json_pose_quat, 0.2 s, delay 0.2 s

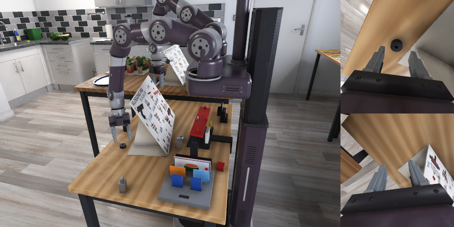R 408 -276 181, 0 1 -100, -92 40 0, 52. L 448 174 48, -11 18 -98, -87 -49 1, 58. Base. Camera -35 975 607, 25 -87 -43, -96 -27 -3
{"right": {"position": [0.408, -0.276, 0.181], "rotation": [0.004, -0.546, 0.838, 0.003], "gripper": 0.052}, "left": {"position": [0.448, 0.174, 0.048], "rotation": [0.051, -0.858, 0.501, 0.094], "gripper": 0.058}, "base": [0.000, 0.000, 0.000]}

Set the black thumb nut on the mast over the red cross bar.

{"right": {"rotation": [0.003, -0.546, 0.838, 0.003]}, "left": {"position": [0.449, 0.178, 0.018], "rotation": [0.051, -0.859, 0.501, 0.094]}}
